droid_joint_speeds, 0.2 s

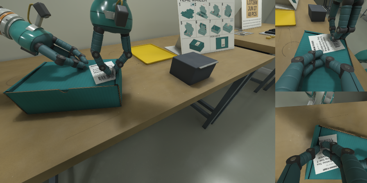R joints 91 22 -71 75 93 -83 -46, 454 72 100, -14 15 -98, -40 89 20, 4, tips 0 -11 145, 12 11 147, -12 10 147. L joints 59 69 -60 91 132 -53 22, 483 170 98, 3 -79 -61, -98 -15 13, 0, tips 0 7 144, 12 -4 146, -12 -1 141. Torso joints 473. Base. Head 0 40. Camera 192 0 235, 77 0 -64, 0 -100 0

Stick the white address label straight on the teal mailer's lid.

[-0.01, 0.02, 0.00, 0.00, 0.00, 0.00, -0.02, 1.00, 0.000, 0.015, 0.005, 0.000, -0.020, 0.001, 0.000, -0.015, 0.001, 0.00, 0.00, 0.00, 0.00, 0.00, 0.00, 0.00, 1.00, 0.000, 0.000, 0.000, 0.000, 0.000, 0.000, 0.000, 0.000, 0.000, 0.000, 0.000, 0.000, 0.00, 0.00, 0.00]
